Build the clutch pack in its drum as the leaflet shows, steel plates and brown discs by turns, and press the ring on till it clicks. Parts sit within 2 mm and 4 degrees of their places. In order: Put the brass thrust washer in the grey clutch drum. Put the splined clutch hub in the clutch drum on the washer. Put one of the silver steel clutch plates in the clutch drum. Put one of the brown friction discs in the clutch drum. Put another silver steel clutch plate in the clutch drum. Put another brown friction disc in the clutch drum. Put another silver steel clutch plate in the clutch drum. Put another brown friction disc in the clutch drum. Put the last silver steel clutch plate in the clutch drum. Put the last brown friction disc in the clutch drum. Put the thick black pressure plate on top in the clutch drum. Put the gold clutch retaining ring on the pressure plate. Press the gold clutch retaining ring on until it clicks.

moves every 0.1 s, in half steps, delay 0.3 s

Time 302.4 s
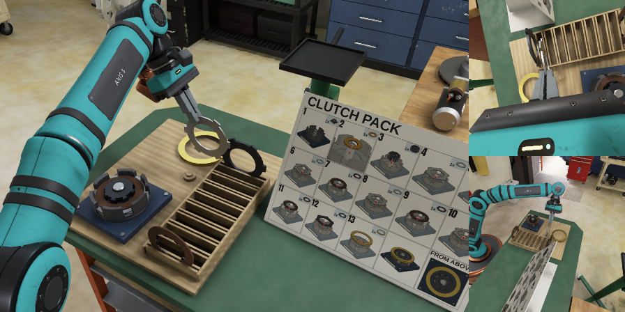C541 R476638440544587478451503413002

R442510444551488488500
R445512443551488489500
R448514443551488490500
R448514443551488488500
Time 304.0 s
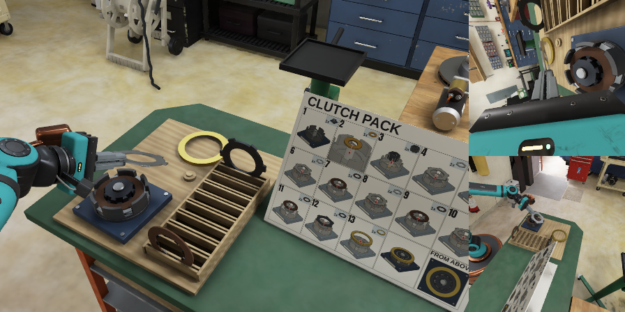C541 R440645412558546567481588456002

R464548468532490493500
R475552478523494494500
R485548487
R492538494
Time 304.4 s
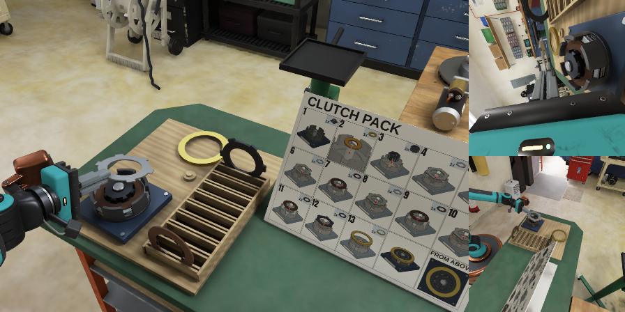C541 R432650405556524579489597478002

R498524497
hold
hold
R501498497502500499500
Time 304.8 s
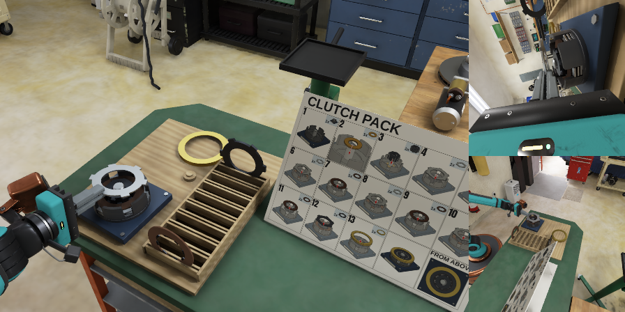C541 R429658403554515583492599487002

hold
hold
hold
hold
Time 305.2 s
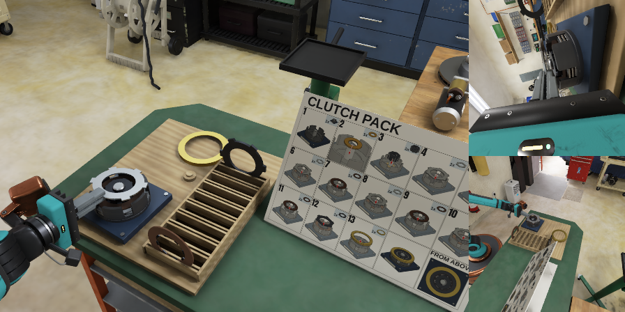C541 R429660403554515583492599488002

R499500496503498500500
R497504492
R497508492
R498510494
R501510497500498500500
